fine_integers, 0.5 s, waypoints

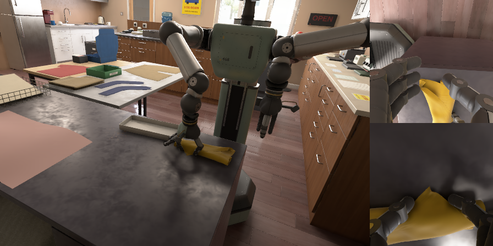R 545 -54 20, -18 -3 -98, -2 -100 4, 48, tips 0 -34 145, 23 100 132, 0 31 146, -23 101 130. L 447 219 150, -2 1 -100, 100 -1 -2, 30, tips 0 25 145, 23 -23 147, 0 -23 146, -23 -23 147. Base. Camera 1266 226 527, -83 -35 -44, -42 90 8
54492,-5435,1954,30928,-325,-2735,4753,0,-3374,14497,2303,9960,13184,0,3149,14633,-2303,10124,13047,44741,21932,15005,-22213,-21920,76,3007,0,2478,14487,2303,-2260,14664,0,-2299,14641,-2303,-2270,14684,0,0,0

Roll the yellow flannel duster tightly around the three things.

54389,-5414,1774,30924,-323,-2736,4366,0,-3030,14479,2303,10260,12884,0,2849,14633,-2303,10311,12940,44719,21957,14945,-22211,-21917,84,2981,0,2494,14482,2303,-2272,14659,0,-2311,14636,-2303,-2315,14677,-10,4,3
